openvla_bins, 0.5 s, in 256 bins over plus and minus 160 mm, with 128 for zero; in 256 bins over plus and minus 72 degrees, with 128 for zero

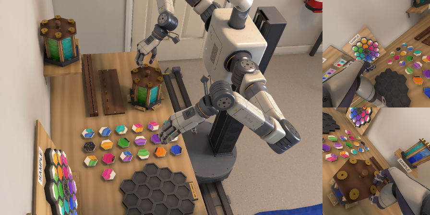R -71 -210 1560, -11 66 75, -84 34 -43, 34, tips 15 22 124, 24 71 125, 6 72 125, -10 40 66, -21 39 60. L 59 90 1130, -11 66 74, 97 -8 22, 96, tips 15 12 123, 21 -106 124, 4 -106 125, -13 -107 122, -28 -104 102. Base. Camera 1197, 11 -66 -74

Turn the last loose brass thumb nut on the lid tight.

128 128 128 136 79 73 90 128 128 128 128 128 128 128 128 128 128 128 128 128 128 128 128 128 128 128 128 128 255 128 128 128 128 128 128 128 128 128 128 128 128 128 128 128 128 128 128
